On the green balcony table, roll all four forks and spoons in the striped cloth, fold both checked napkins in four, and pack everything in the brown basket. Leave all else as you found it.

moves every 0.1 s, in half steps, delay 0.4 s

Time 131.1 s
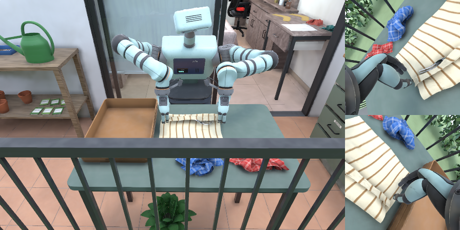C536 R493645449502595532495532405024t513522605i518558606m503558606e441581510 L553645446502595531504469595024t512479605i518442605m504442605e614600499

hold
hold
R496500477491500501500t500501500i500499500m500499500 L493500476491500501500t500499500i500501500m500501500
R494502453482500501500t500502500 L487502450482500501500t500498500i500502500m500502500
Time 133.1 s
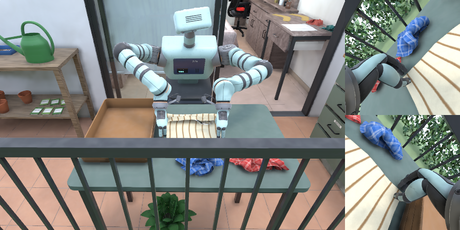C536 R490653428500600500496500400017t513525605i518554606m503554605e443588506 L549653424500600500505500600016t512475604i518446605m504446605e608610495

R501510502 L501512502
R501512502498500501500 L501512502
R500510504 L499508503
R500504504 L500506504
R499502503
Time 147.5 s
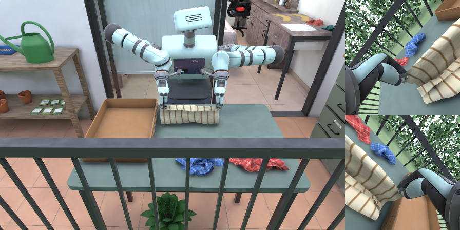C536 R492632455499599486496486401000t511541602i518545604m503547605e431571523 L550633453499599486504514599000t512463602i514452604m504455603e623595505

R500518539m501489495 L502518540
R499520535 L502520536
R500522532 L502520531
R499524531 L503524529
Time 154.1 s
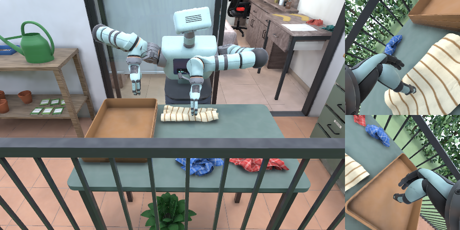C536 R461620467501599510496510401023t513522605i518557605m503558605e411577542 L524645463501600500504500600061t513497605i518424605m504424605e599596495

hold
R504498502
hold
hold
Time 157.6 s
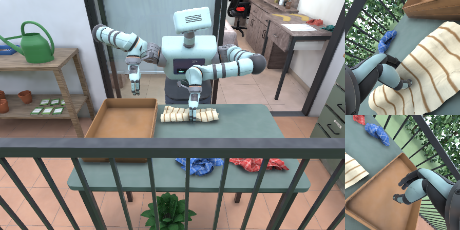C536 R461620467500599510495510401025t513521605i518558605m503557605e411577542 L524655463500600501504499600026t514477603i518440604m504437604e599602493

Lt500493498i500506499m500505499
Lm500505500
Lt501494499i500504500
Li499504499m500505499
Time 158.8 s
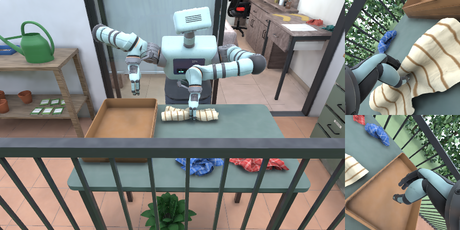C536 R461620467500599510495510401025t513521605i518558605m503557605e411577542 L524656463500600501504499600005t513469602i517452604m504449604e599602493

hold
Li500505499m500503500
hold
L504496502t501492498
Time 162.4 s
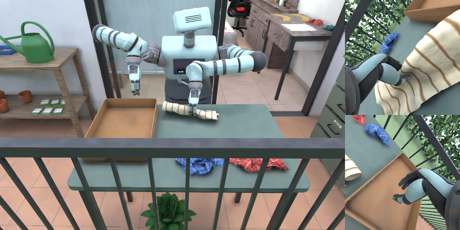C536 R461620467500599510495510401025t513521605i518558605m503557605e411577542 L524649463500600501504499600000t513467604i518455605m503456604e599599494

L502496503
hold
hold
hold
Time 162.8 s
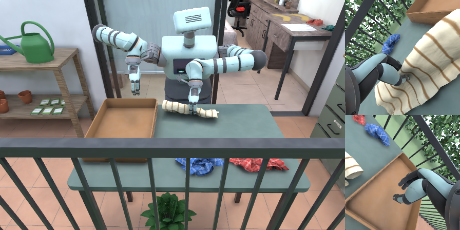C536 R461620467500599510495510401025t513521605i518558605m503557605e411577542 L524648463500600501504499600000t513467604i518455605m503456604e599598495

hold
L500490500496502498500
L501484497494504494500
L501482497494504494500
L501482497493502495500
L501482497493502495500
L502482499494504494500
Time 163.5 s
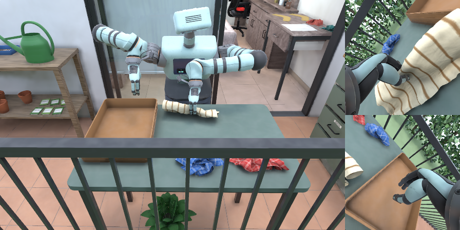C536 R461620467500599510495510401025t513521605i518558605m503557605e411577542 L523647463501600499505501600000t513467604i518455605m503456604e599597495

L502482499494504494500
L501482497494504497500
L499482498494504497500
L502482499494504494500
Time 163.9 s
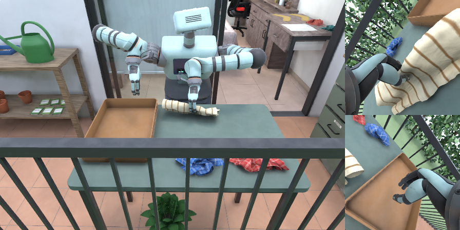C536 R461620467500599510495510401025t513521605i518558605m503557605e411577542 L524644461506600494508505600000t513467604i518455605m503456604e598595495

L502482499494504494500
L501482497494504494500
L501482497493502495500
L501484497494502497500
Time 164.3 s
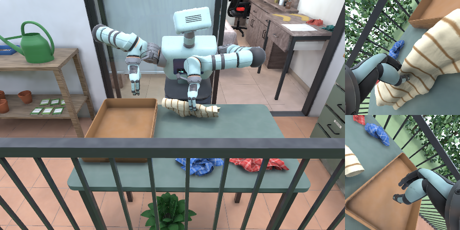C536 R461620467500599510495510401025t513521605i518558605m503557605e411577542 L523641460509599489511510599000t513467604i518455605m503456604e597593495

L500488500496502498500
hold
hold
hold
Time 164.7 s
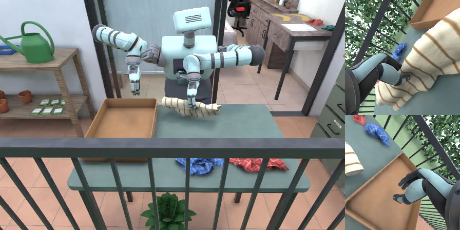C536 R461620467500599510495510401025t513521605i518558605m503557605e411577542 L524638459513598485514514598000t513467604i518455605m503456604e596592496

hold
hold
L501492502500512500500
L498488501498522501500
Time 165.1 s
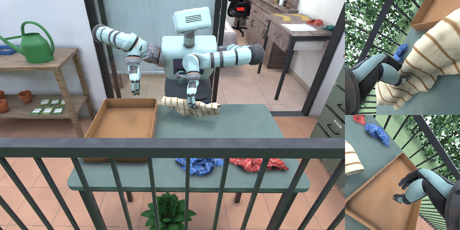C536 R461620467500599510495510401025t513521605i518558605m503557605e411577542 L523638459514598484514514598000t513467604i518455605m503456604e596592496

L496488500498526501500
L495490499498526501500
L493490500498526501500
L493490500498526501500
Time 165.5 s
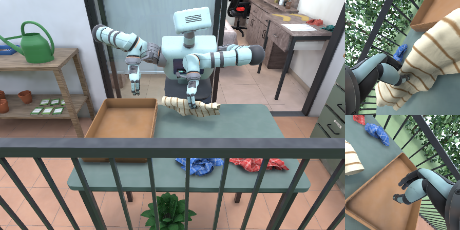C536 R461620467500599510496510401025t513521605i518558605m503557605e411577542 L523637459513598483520514597000t513467604i518455605m503456604e598593496

L493490500498524501500
L491492501498524501500
L488492500498526501500
L488492500498526501500
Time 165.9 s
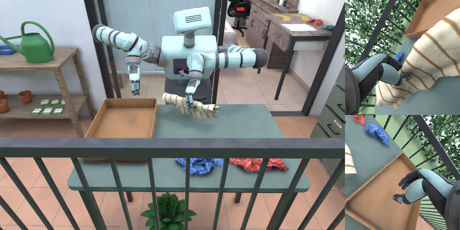C536 R461620467500599510496510401025t513521605i518558605m503557605e411577542 L521636458508598480539516591000t514467604i518455605m503456604e602597495

L488494500498526501500
L487496498498526501500
L486494499499524503500
L483496498501522502500
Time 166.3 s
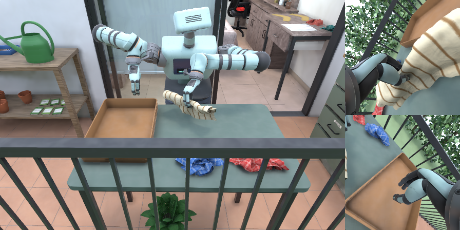C536 R461620467500599510495510401025t513521605i518558605m503557605e411577542 L518635457504597477556517581000t514467604i518455605m503456604e604601495

L480496498500522500500
L478498499498524501500
L476498498499524503500
L475498496499522503500
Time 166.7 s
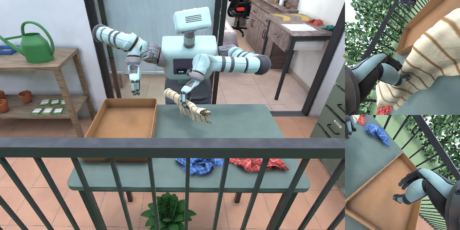C536 R461620467500599510495510401025t513521605i518558605m503557605e411577542 L515634456499597477570518569000t514467604i518455605m503456604e605605494

L473498497498522501500
L474496499498524501500
L474498499499524503500
L474500499499522503500
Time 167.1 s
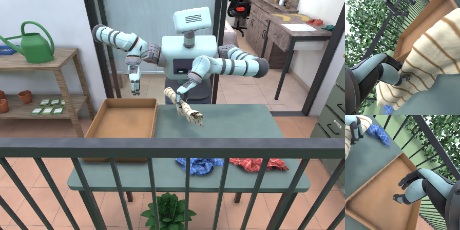C536 R461620467500599510495510401025t513521605i518558605m503557605e411577542 L509635455494597477581518555000t514467604i518455605m503456604e602609493

L474500499499522503500
L475500501499524503500
L479500500498524501500
L482500501498522501500
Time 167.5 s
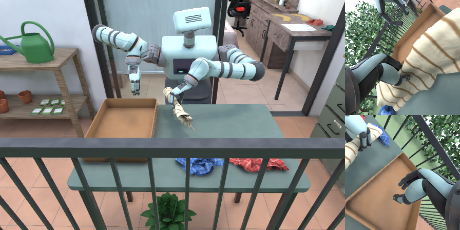C536 R461620467500599510495510401025t513521605i518558605m503557605e411577542 L503635454489597478590519540000t514467604i518455605m503456604e597612492

L485502502498516501500
L486506504498510501500
L487510505500508500500
L490514503500506500500
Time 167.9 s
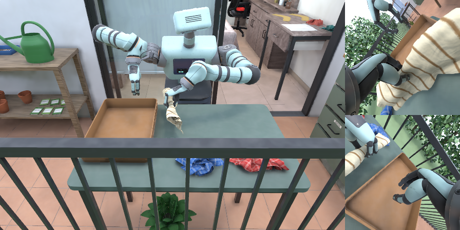C536 R461620467500599510495510401025t513521605i518558605m503557605e411577542 L497636454484597480595520523000t514467604i518455605m503457604e592616491

L490518503499506503500
L492518502499506503500
L497508502500504500500
L500500504
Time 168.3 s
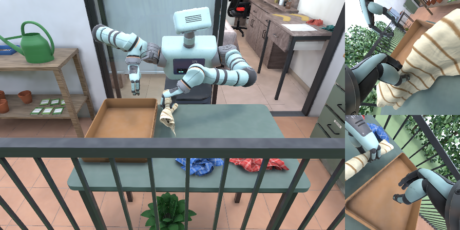C536 R461620467500599510495510401025t513521605i518558605m503557605e411577542 L493639454483597482597520515000t514467604i518455605m503457604e589618490

hold
hold
hold
hold
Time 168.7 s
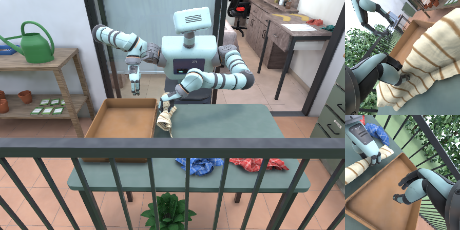C536 R461620467500599510495510401025t513521605i518558605m503557605e411577542 L491643454481597482597521511000t514467604i518455605m503456604e588621490

hold
hold
hold
L504498502498500508500
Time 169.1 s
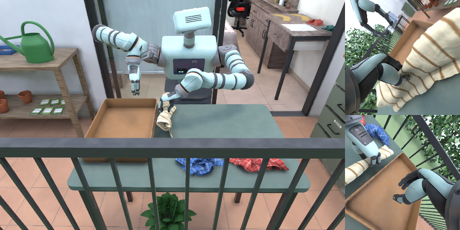C536 R461620467500599510495510401025t513521605i518558605m503557605e411577542 L492643454481597482597521511000t514467604i518455605m503457604e588621490

L505502501497500518500
L505504501499500522500
L505504501499500522500
L504504502496500521500e518534508
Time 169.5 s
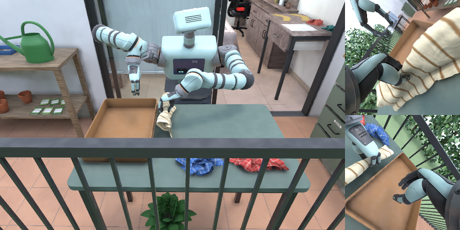C536 R461620467500599510495510401025t513521605i518558605m503557605e411577542 L492643454481597482597521511000t514467604i518455605m503457604e588621490

L505504504495500519500
L506504503498500513500
L510506501
L511504503
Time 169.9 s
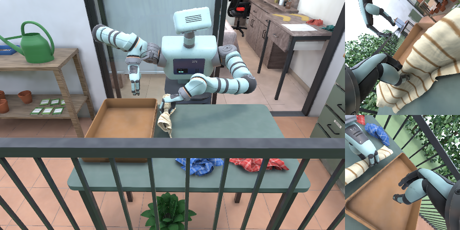C536 R461620467500599510496510401025t513521605i518558605m503557605e411577542 L492645454466592481592537511000t514467604i518455605m503457604e594630492

L514504504
L515502503
L517502502
L517502502501500497500
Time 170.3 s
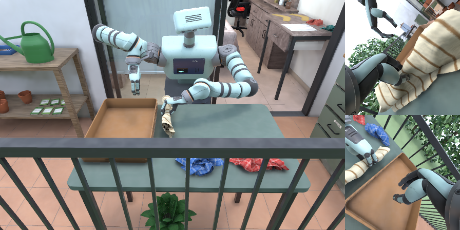C536 R461620467500599510496510401025t513521605i518558605m503557605e411576542 L493647454459589479589544510000t514467604i518455605m503457604e597633493

L515502503501500495500
L513500502500500493500
L513500502
L513500502501500495500
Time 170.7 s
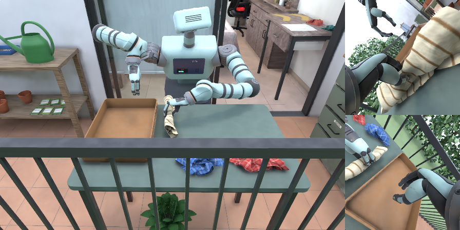C536 R461620467500599510496510401025t513521605i518558605m503557605e411576542 L496648453459589479589543510000t514467604i518455605m503457604e600634494

L513500502500500493500
L508498502
hold
hold
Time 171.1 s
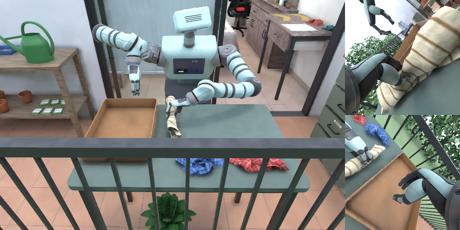C536 R461620467500599510495510401025t513521605i518558605m503557605e411576542 L499649453463591480591540511000t514467604i518455605m503457604e601633494

hold
L508494502501502497500
L514492504500502496500
L516492504500502496500
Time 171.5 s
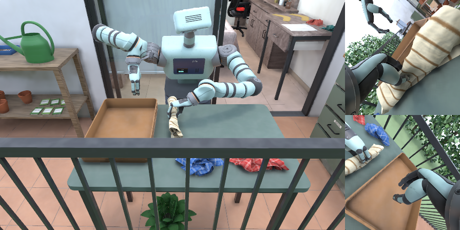C536 R461620467500599510495510401025t513521605i518558605m503557605e411576542 L500650453466592480592537511000t514467604i518455605m503457604e601633494

L515494503501502495500
L515494503501502495500
L515494503499502494500
L517494502500502493500
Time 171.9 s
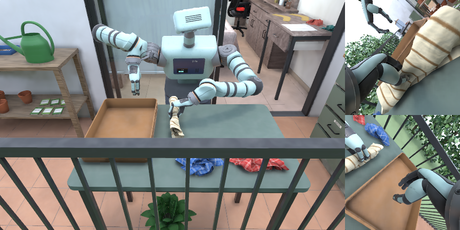C536 R461620467500599510496510401025t513521605i518558605m503557605e411576542 L502650453468593481593534510000t514467604i518455605m503457604e602631494

L517496502502502492500
L517496502499500491500
L517496502499500491500
L517496502501502490500
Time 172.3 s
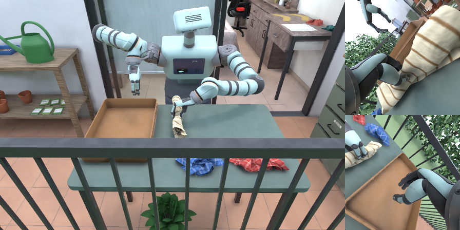C536 R461620467500599510495510401025t513521605i518558605m503557605e411576542 L506649453472594482595530508000t514467604i518455605m503457604e604629494

L517498502502502492500
L511498503500502496500
L504496502499500498500
Lt501483493
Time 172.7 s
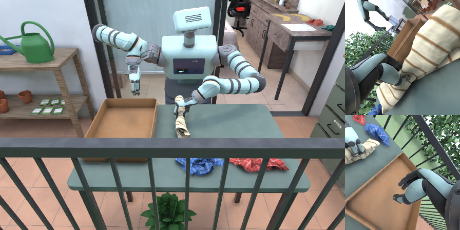C536 R461620467500599510495510401025t513521605i518558605m503557605e411576542 L509650453479596483597523508000t514467604i518455605m503457604e605627494

hold
hold
L504498502502502508500
L504500502503502517500
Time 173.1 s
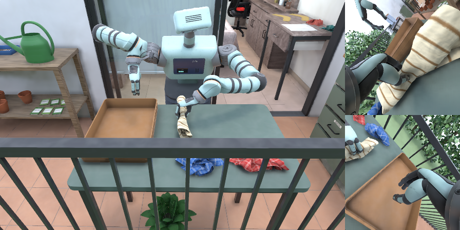C536 R461620467500599510495510401025t513521605i518558605m503557605e411576542 L511650453481597483598521508000t514467604i518455605m503457604e605626494

L505500501504502519500
L507500500504502519500
L507500500504500519500
L505500501504500519500
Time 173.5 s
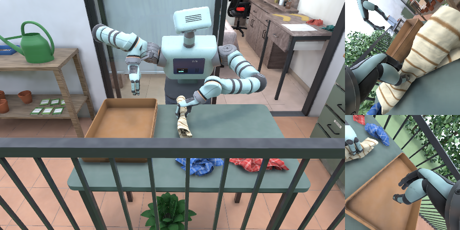C536 R461620467500599510496510401025t513521605i518558605m503557605e411576542 L510650453475595484596527507000t514467604i518455605m503457604e606629494

L505500501502502520500
L507500500503502517500
L509498499502500511500
L507498500
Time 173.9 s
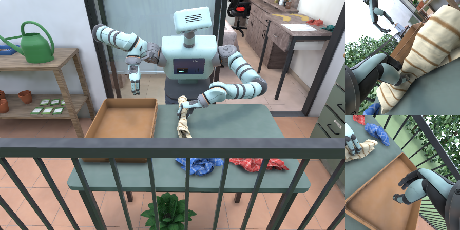C536 R461620467500599510495510401025t513521605i518558605m503557605e411576542 L511651453461591488592540507000t514467604i518455605m503457604e609636497

L509500499500498500500
L513500499
L517498497500498500500
L520496495
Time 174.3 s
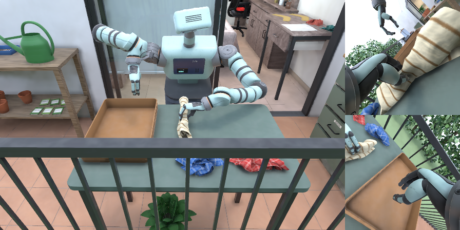C536 R462620467500599510495510401025t513521605i518558605m503557605e411576542 L512652452454588489588547507000t514467604i518455605m503457604e611641498

L523496496500498500500
L521498497500496500500
L513498499
hold
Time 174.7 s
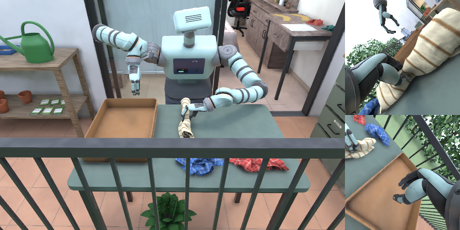C536 R461620467500599510496510401025t513521605i518558605m503557605e411576542 L516652451454588489588547509000t514467604i518455605m503457604e613641499

hold
hold
L498498501500500493500
L497500502500500484500
